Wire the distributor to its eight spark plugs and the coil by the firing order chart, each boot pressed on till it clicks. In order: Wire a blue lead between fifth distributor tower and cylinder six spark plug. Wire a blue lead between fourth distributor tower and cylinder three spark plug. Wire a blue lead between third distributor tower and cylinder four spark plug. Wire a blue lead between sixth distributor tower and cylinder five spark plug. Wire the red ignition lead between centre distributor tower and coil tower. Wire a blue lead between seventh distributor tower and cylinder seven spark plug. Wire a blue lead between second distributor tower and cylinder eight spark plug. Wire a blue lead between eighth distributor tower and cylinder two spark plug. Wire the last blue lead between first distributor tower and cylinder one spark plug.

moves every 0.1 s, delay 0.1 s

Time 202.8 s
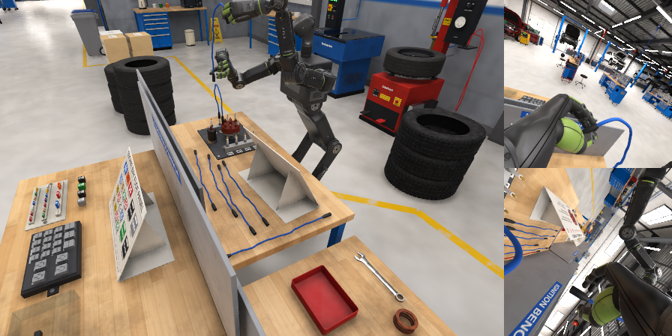C536 R451613615444514418583508445030t515524624i524569625m506569625r490541566l479539559e477653716 L476535568438542566576514563010t515467624i524443625m506441625r490457556l478458551e548591562

hold
hold
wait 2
Rt500505500i500495500m500495500
hold
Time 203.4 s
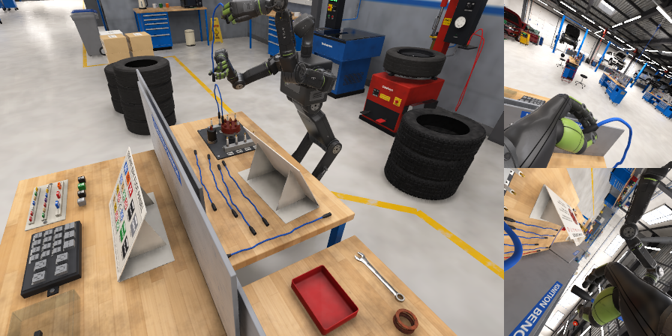C536 R450613614444513418583508445030t515524624i524569625m506569625r490541566l479539559e477652715 L476535568438542566576514563010t515467624i524443625m506441625r490457556l478458551e548591562

Ri500495500m500495500
Rt500504500i500495500m500495500
Ri500495500m500495500
R501499501t500503500i500494500m500495500 Lt502480493m500508497
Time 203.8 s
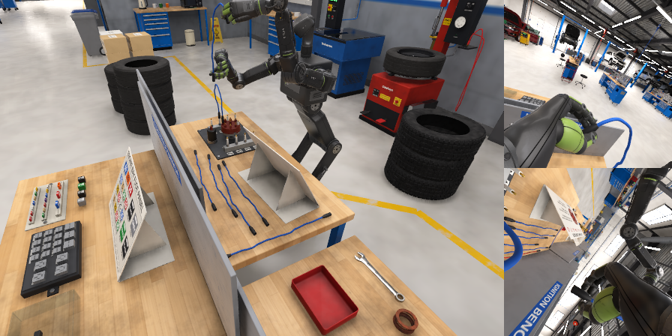C536 R450613614444514418583508445018t515530624i524563626m506563626r490541566l479539559e477652715 L476535568438542566576514563010t515467624i524443625m506441625r490457556l478458551e548591562

Rt500504500i500494500m500494500
Rt500499500i500498500m500494500
Rt500501499i499498499m500499499
Rt501510497i499495498m500497497r500500499l500500499
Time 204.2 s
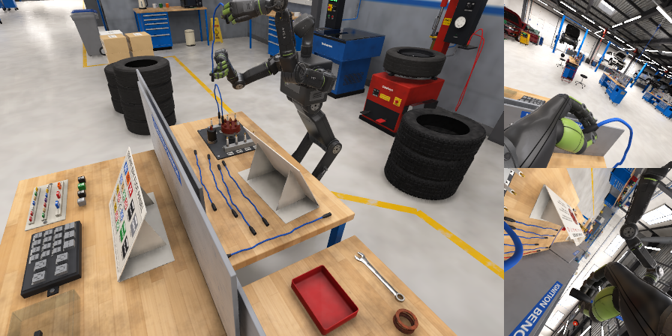C536 R450613614444514418583508445012t515531625i524558626m506557626r490541566l479539559e477652715 L476535568438542566576514563010t515467624i524443625m507441625r490457556l478458551e548591562

Rt502518495i498493498m499495497r500500497l500500497
Rt502521493i498491496m499492496l501500497
Ri498490496r500500497
Rt502518494i498489496m500491496r500500497l501501498
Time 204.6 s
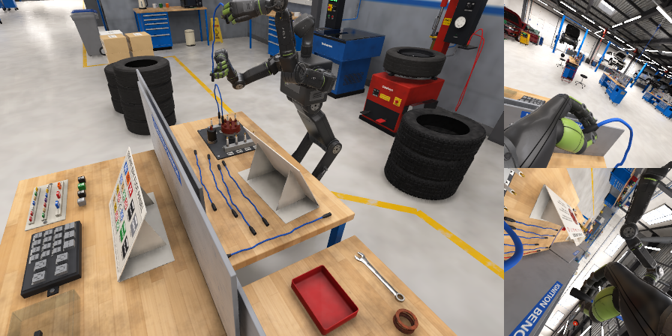C536 R450613614444514418583508445010t515533624i524558626m506557625r490541563l479539557e477652715 L476535568438542566576514563010t515467624i524443625m507441625r490457556l478458551e548591562

Rl500500498
Rr500500497l500500498
Rl500500498
Rr500501497l500501498
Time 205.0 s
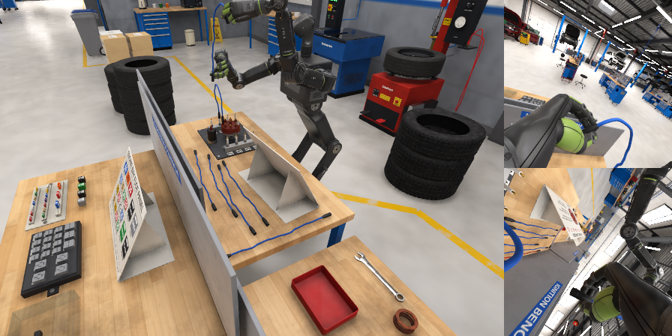C536 R450613614444514418583508445009t515533624i524558626m507557625r491540560l479540554e477652715 L476535568438542566576514563010t515467624i524443625m507441625r490457556l478458551e548591562

hold
hold
Rr499501498l500501498
hold
R504499501499503500500 L501507504501500500500
